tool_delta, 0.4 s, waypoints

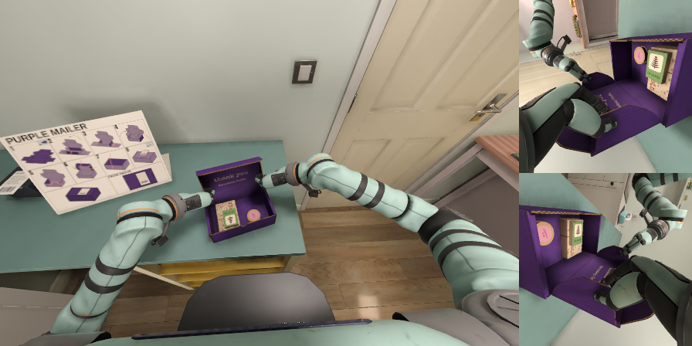R 10 449 349, -36 62 70, -89 0 -45, 0, tips 14 32 103, 17 43 105, 4 41 105. L -166 449 289, -15 62 77, -98 0 -19, 0, tips 14 -32 104, 16 -42 104, 5 -41 104. Base. Head -3 49. Camera 623, 0 77 63, 100 0 0

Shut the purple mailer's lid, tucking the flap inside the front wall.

R520503494499489498500t503523489i500484491m500493495 L520499494503489502500t500478490i500514493m500509494 B500500500
